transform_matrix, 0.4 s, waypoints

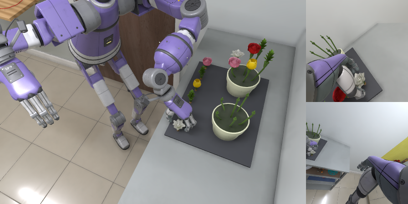R 390 -392 1196, 0 0 -100, 100 0 0, 96, tips 15 -12 123, 21 106 124, 4 106 125, -13 107 122. L 563 -41 911, 0 0 -100, -94 -34 0, 58, tips 15 -10 124, 24 -83 125, 6 -83 125, -10 -40 67. Base. Camera 863 -381 1666, -48 36 -80, 65 76 -5
right matrix: 0.000 1.000 0.000 0.390 1.000 0.000 0.000 -0.392 0.000 0.000 -1.000 1.196; gripper: 0.096; thumb: 0.015 -0.012 0.123; index: 0.021 0.106 0.124; middle: 0.004 0.106 0.125; ring: -0.013 0.107 0.122
left matrix: 0.342 -0.940 -0.004 0.563 -0.940 -0.342 0.000 -0.041 -0.002 0.004 -1.000 0.911; gripper: 0.058; thumb: 0.015 -0.010 0.124; index: 0.024 -0.083 0.125; middle: 0.006 -0.083 0.125; ring: -0.010 -0.040 0.067
base: 0.000 0.000 0.000

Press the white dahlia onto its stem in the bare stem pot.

left matrix: 0.342 -0.940 -0.004 0.563 -0.940 -0.342 0.000 -0.041 -0.001 0.004 -1.000 0.911; gripper: 0.045; thumb: 0.015 -0.016 0.124; index: 0.024 -0.075 0.125; middle: 0.006 -0.076 0.125; ring: -0.010 -0.040 0.066
